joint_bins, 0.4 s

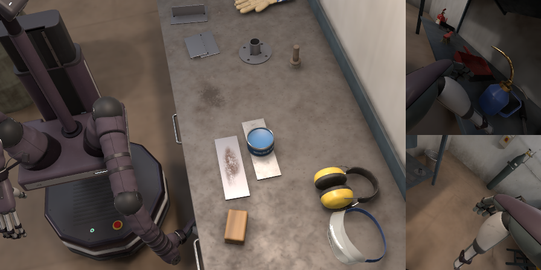R joints -38 -1 -12 107 140 -52 -141, 483 -69 959, 0 0 -100, 100 0 0, 114, tips 15 -24 137, 21 109 141, 4 109 141, -13 110 136, -28 111 118. L joints 7 103 -36 66 125 -66 56, 372 507 335, 19 90 -39, 97 -24 -7, 114, tips 15 25 137, 21 -109 141, 4 -110 140, -13 -110 136, -28 -111 118. Torso joints 303. Camera 1244 515 2213, -59 1 -81, 17 98 -11

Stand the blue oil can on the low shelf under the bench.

128 128 128 128 128 128 128 255 128 128 128 128 128 128 128 128 128 128 128 128 128 128 128 110 122 141 147 131 120 139 255 128 128 128 128 128 128 128 128 128 128 128 128 128 128 128 128
